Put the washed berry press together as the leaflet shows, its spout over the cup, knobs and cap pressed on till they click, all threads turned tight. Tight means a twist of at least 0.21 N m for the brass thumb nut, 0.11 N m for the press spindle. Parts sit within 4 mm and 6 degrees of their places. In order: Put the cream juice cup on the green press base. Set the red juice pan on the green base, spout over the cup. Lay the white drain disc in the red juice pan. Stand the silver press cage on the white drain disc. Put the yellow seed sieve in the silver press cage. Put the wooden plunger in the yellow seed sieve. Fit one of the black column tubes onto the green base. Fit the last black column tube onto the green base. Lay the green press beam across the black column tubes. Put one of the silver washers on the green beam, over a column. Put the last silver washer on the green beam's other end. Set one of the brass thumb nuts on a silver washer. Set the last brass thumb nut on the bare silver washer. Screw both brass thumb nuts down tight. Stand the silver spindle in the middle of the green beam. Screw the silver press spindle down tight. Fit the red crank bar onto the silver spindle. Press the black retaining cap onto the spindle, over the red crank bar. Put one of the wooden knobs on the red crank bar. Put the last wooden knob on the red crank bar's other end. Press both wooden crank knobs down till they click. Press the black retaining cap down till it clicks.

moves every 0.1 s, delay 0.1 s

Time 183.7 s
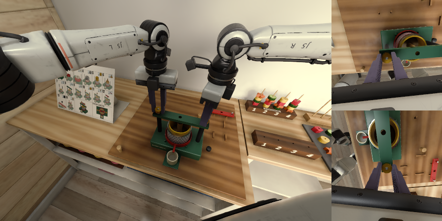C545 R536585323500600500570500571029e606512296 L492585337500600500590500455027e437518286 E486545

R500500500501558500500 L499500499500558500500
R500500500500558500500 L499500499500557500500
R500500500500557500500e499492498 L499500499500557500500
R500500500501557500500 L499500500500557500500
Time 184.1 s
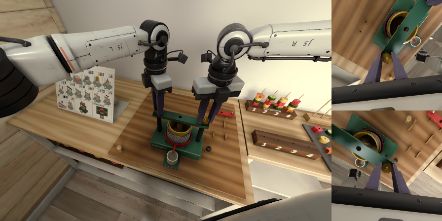C545 R536585323500600500600500490029e605509296 L492585337500600500522500402027e436520286 E486545

R500500500501557500500 L499500500500557500500
R500500500500557501500e499494498 L499500500500557500500
R500501500500558501500 L499500500500558500500
R500501500500558500500 L499500500500558500500
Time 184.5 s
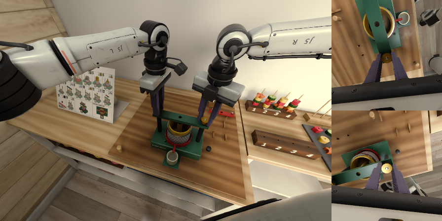C545 R536586323500600500556500417029e604506295 L492586337500600500439500421027e436522287 E486545

R500501500500553500510e498492497 L499500500500553500511
R500500500500533500500 L499500500500532500500
L500500500500511500500
hold
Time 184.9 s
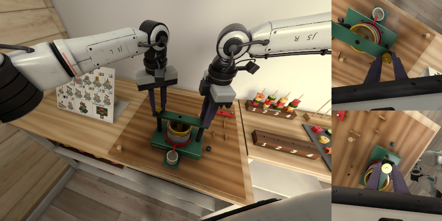C545 R536585323500600500497500400029e604504294 L492585337500600500404500471038e436523287 E486545

L501500500
R500500500500500500500
hold
hold
R500500500500475500500 L500500500500476500500e500495499
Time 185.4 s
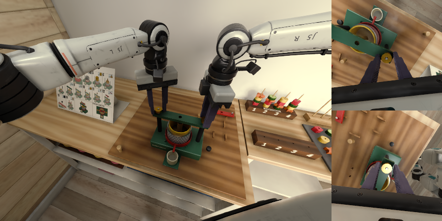C545 R536585323500600500497500400039e604504294 L492585337500600500404500472038e436523287 E486545

R500500500500451500500 L500500500500451500500
R500501500500444500500 L500500500500443500500
R500500500500443500500 L500500500500443500500
R500500500500442500500e502504501 L500500500500443500500
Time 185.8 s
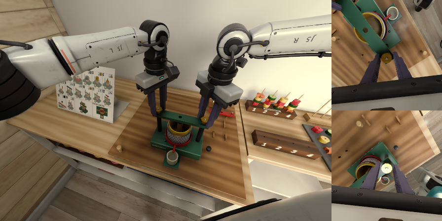C545 R536585323500600500562500421039e605507295 L492585337500600500445500417038e436521287 E486545

R500500500500443500500 L500500500500442500500
R500500500500443500500 L500500500500442500500
R500500500500443500500 L500500500500443500500
R500500501501443500500e500504501 L500500500500443500500
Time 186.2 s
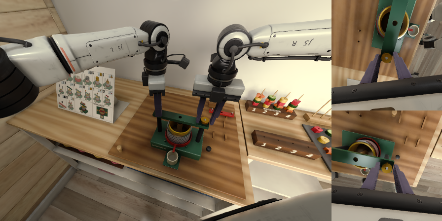C545 R536586323500600500600500498039e606510296 L492586337500600500530500404038e437519286 E486545

R500500500500443500500 L500500500500443500500
R500500500500442499500 L500500500500443500500
R500500500500442500500 L500500500500443500500
R500500500500443500500e501503500 L500500500500442500500
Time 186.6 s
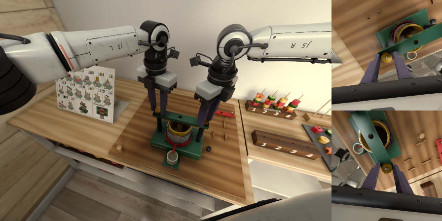C545 R536586323500600500565500576039e606513297 L492586337500600500592500462038e437518286 E486545

R500500500500443500500 L500500500500442500500
R500500500500443499500 L500500500500443500500
R500500500500443499500 L500500500500443500500
R500500500500443500500e501502500 L500500500500443501500
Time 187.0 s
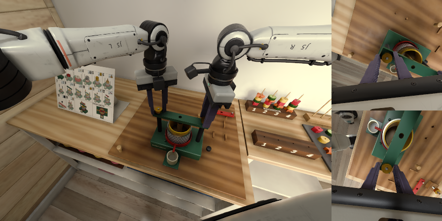C545 R536585323500600500483500598039e606515297 L492586337501600500588500547038e437515286 E486545

R500500500500443500500 L500500500500443501500
R500500500500442499500 L500499500500443500500e503490498
R500501500500446499477 L500500500500446500478
R500500500500465500500 L500500500500465500500
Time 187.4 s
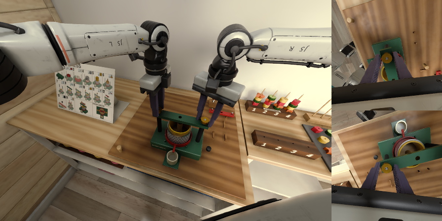C545 R536586323500600500413500549039e606517298 L492586337500600500520500598038e438512285 E486545

R501500500500486500500 L500500500500486500500
R500500500
R500500500500501500500 L500500500500501500500
R500500500500503500500 L500500500500503500500
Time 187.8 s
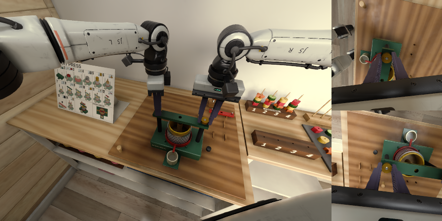C545 R536586323500600500404500529027e607517298 L492586337500600500498500600029e438512285 E486545

R500500500500507500500 L500500500500507500500
R500500500500526500500 L500500500500526500500
R500500500500546500500e498493499 L500500500500547500500
R499500500500555500500 L500500500500555500500
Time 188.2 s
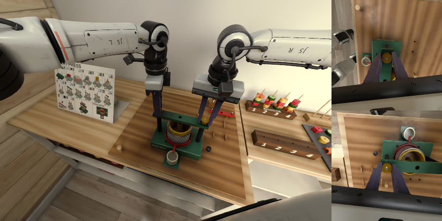C545 R536586323500600500417500556027e606516297 L492586337500600500527500596029e438513285 E486545

R499500500500557501500 L500500500500557500500
R499500500500558501500 L500500499500557500500
R499500500500558501500e500494498 L500500499500557500500
R499500500500557501500 L500500499500558500500
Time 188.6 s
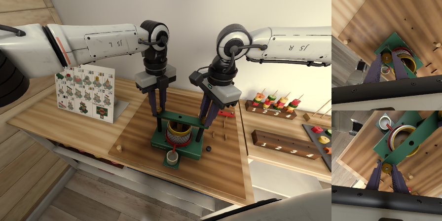C545 R536586323501600500479500598027e606515297 L492586337500600500586500551029e437515285 E486545

R499500500501557501500 L500500499500558500500
R499500500501557501500e500495498 L500500499499557500500
R499500500501557501500 L500500499499557500500
R499500501501558501500 L500500499500558500500
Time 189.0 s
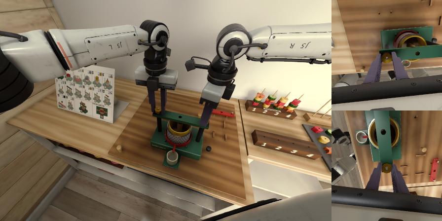C545 R536585323501600500570500571027e605511297 L492585337500600500590500455029e437518286 E486545

R499500501501558501500e500494498 L500500499500558500500
R500500501501557501500 L499500499500557500500
R500500501501557501500 L499500499500557500500
R500500501501558500500e499493498 L499500500500557500500
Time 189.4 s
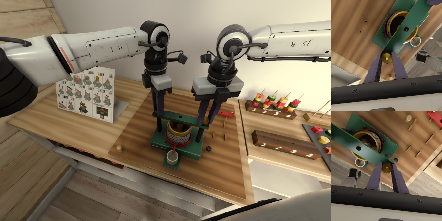C545 R536586323500600499600500491027e605510296 L492586337500600500522500402029e436520287 E486545

R500500501501558500500 L499500500500557500500
R500500501501557500500 L499500500500557500500
R500500500501557500500e499492497 L499500500500558500500
R500500500501557500500 L499500500500558500500
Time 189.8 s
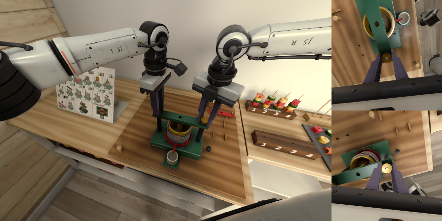C545 R536586323500600499556499417027e604506295 L492586337500600500439500421029e436522287 E486545

R500500500501553500511 L499500500500553500510
R500500500501533500500 L499500500500532500509
R500500500501511500500 L500500500500511500500
hold
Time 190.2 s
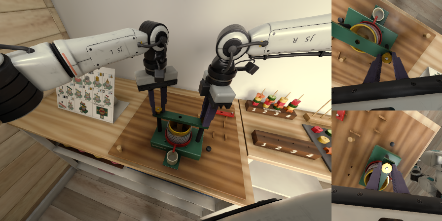C545 R536586323500600500497500400027e604505295 L492586337500600500404500472031e436523287 E486545

L500500500
hold
R500500500500500500500
hold
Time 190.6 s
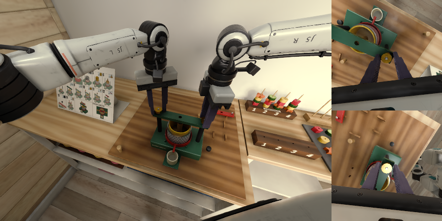C545 R536586323500600500497500400038e604505295 L492586337500600500404500472038e436523287 E486545

hold
R500500500500476500500e500500500 L500500500500476500500
R500500500500451500500 L500500500500451500500
R500500500500443500500 L500500500500443500500
R501501500500443500500 L500500500500443500500
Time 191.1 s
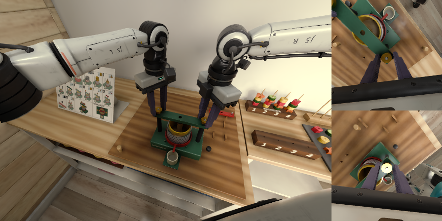C545 R536586323500600500553500415038e605507295 L492586337500600500436500423038e436522287 E486545

R500500500500443500500e501505501 L500500500500443500500
R500500500500443499500 L500500500500443500500e502495500
R500500500500443499500 L500500500500442500500
R500500500500442500500 L500500500500442500500
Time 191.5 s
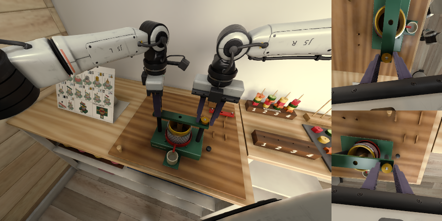C545 R536586323500600500599500487038e605509296 L492586337500600500519500402038e436520287 E486545

R500500501500442500500 L501500500500443500500
R500500500500443500500e501504501 L500500500500443500500
R500500500500443500500 L499500500500443500500
R500500500500443500500 L500500500500443500500
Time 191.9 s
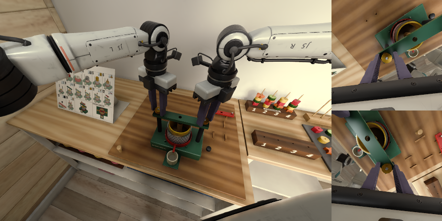C545 R536586323500600500573500569038e606512297 L492586337500600500588500452038e437519286 E486545

R500500500500443499500e500504501 L500500500500443500500
R500500500500443499500 L500500500500442500500e501492498
R500500500500443500500 L500500500500442500500
R500500500499443500500 L500500500500443500500
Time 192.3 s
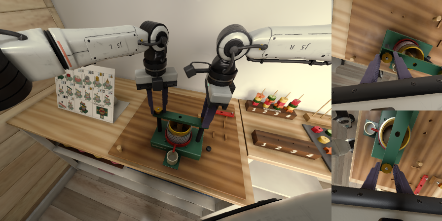C545 R536586323500600500494500600038e607514297 L492586337500600500593500538038e437516286 E486545

R500500500500442499500e500503501 L500500500500443500500
R500500500500442499500 L500500500500443500500
R500500500500443500500 L500500500500443500500
R500500500500447500478e500504501 L501500500500446500478
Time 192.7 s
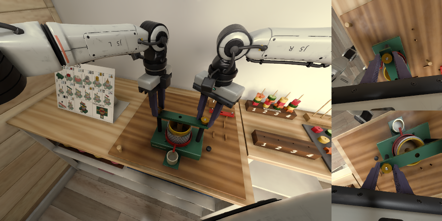C545 R536586323500600500419500558038e607516298 L492586337500600500530500595038e438513285 E486545

R500500500500465499500 L500500500499465500500
R500500500500486500500 L500500499499486500500
hold
R500500500500501500500 L500500500500501500500
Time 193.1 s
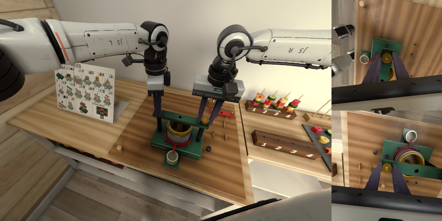C545 R536586323500600500404500529029e607517298 L492586337500600500498500600029e438512285 E486545

R500500500500502500500 L500500500500503500500
R500500500500506500500 L500500500500507500500
R500500500500525500500 L500500500500525500500
R500500500500544500500e499494499 L500500500500544500500
